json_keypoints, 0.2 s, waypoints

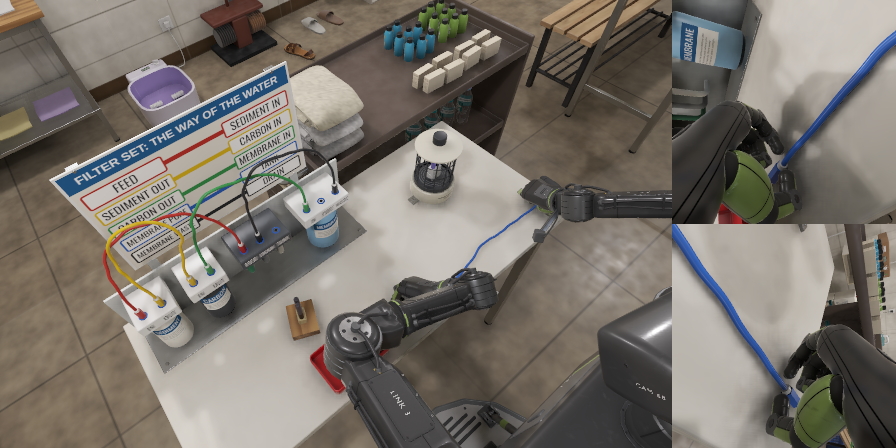R 412 -501 -1, 0 -50 -87, 100 0 0, 8, tips 17 30 106, 18 64 107, 6 43 74, -10 40 66, -21 39 59. L 412 -10 -1, 1 51 -86, -100 1 -1, 8, tips 17 -31 106, 18 -64 107, 6 -43 74, -10 -40 66, -22 -39 59. Base. Camera 151 310 947, 49 -30 -82, -61 -79 -7
{"right": {"points": [411.7, -440.4, 103.0, 398.0, -500.7, -0.8, 426.1, -500.6, -0.8], "thumb": [17.2, 30.3, 106.1], "index": [17.7, 63.8, 107.2], "middle": [6.2, 43.0, 74.1], "ring": [-9.9, 40.1, 65.8], "little": [-21.3, 39.1, 59.5]}, "left": {"points": [410.6, -70.7, 102.5, 398.0, -9.7, -1.0, 426.0, -10.1, -0.8], "thumb": [17.3, -30.6, 106.0], "index": [17.7, -63.9, 107.2], "middle": [6.3, -43.4, 74.4], "ring": [-10.3, -40.3, 65.7], "little": [-21.6, -39.3, 59.4]}, "base": [0.0, 0.0, 0.000]}

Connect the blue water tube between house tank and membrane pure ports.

{"right": {"points": [411.0, -440.1, 100.0, 396.9, -500.3, -3.8, 425.3, -500.2, -3.9], "thumb": [17.3, 30.1, 106.2], "index": [17.1, 64.0, 107.5], "middle": [6.1, 43.1, 74.4], "ring": [-10.1, 39.9, 65.9], "little": [-21.0, 39.0, 59.5]}, "left": {"points": [410.3, -70.7, 98.9, 396.7, -10.0, -4.6, 425.0, -10.3, -4.7], "thumb": [17.4, -30.0, 106.5], "index": [17.4, -64.4, 107.7], "middle": [6.3, -43.5, 73.9], "ring": [-10.4, -40.5, 65.1], "little": [-20.9, -39.5, 59.5]}}
